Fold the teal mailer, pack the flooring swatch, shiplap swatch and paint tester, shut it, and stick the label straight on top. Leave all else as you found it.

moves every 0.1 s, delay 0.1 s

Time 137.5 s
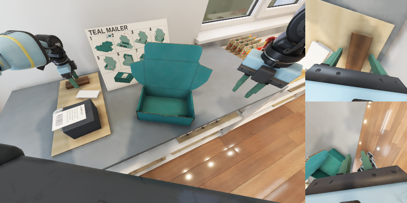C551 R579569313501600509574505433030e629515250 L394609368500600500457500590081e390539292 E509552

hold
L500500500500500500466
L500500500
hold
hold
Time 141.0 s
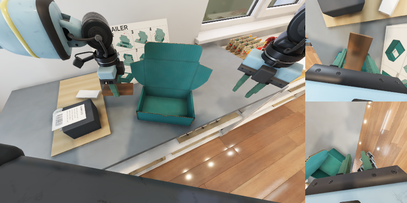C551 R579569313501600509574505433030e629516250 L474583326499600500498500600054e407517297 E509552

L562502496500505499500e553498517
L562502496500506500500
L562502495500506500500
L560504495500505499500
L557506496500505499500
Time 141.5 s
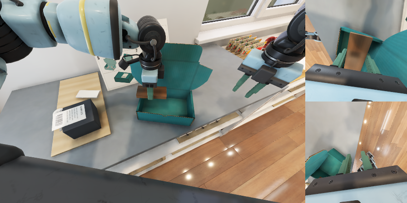C551 R579569313501600509574505433030e629515250 L508584324499600499508501600054e437518304 E509552

L544515498501504500500
L525530499501502500500
L509541500
L501545501e505522503
L499539501e504517502
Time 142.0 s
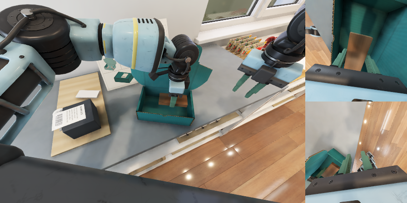C551 R579569313501600509574505433030e629515250 L524599322500600500513501599054e451528305 E509552

L499529501
L499519500
L500511500
L500506500500500500518
hold
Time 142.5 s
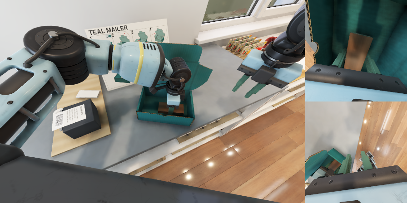C551 R579569313501600509574505433030e629515250 L524611323500600500513500599054e453533306 E509552

hold
hold
hold
hold
L500487499
L500473499
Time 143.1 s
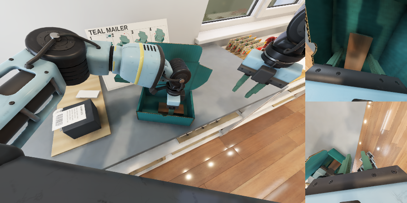C551 R579569313501600509574505433030e629515250 L524608322500600500513500599072e452532306 E509552

L499456498
L497446497
L486450499
L472464501500500500504
L455481504500499500500e456483497
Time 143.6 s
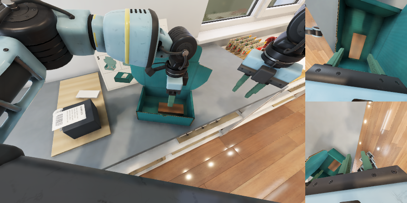C551 R579569313501600509574505433030e629516250 L518585322500600500513500599075e443519304 E509552

L442492505500498500504
L436498506
L435499506499499500503
L435499506499498501500
L437498506500498501500e447501481
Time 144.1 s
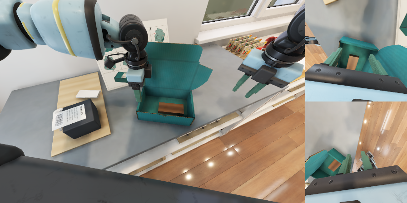C551 R579569313501600509574505433030e629515250 L484583325500600500510500600082e412518299 E509552

L437499507e450502478
L436499509500498501500e453505476
L438500513e460509477
L439501518500498500503e465509477
L440502521499498500500e472510480
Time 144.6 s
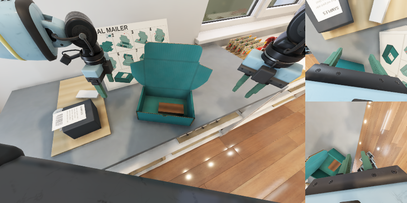C551 R579569313501600509574505433030e629515250 L450583331500600500506500600084e387521286 E509552

L440502522500498501500e477509482
L442504522500498501500e482508485
L446507521500498501500e486509488
L458522516500498501500e490511492
L475535509500499500497
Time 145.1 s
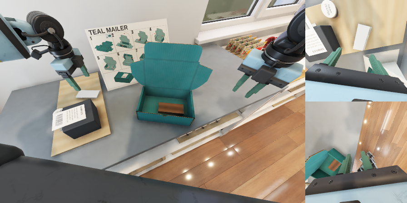C551 R579569313501600509574505433030e629515250 L421588342500600499503501600085e377527279 E509552

L489536505
L497530501
L500516500501499501500
L501505500
hold
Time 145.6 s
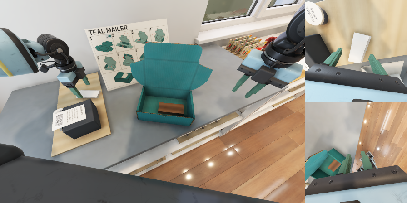C551 R579569313501600509574505433030e629516250 L418600344500600500502500600082e377531279 E509552

L500500500
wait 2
L498512503500501500500
L496523505
L497523504
L499517501
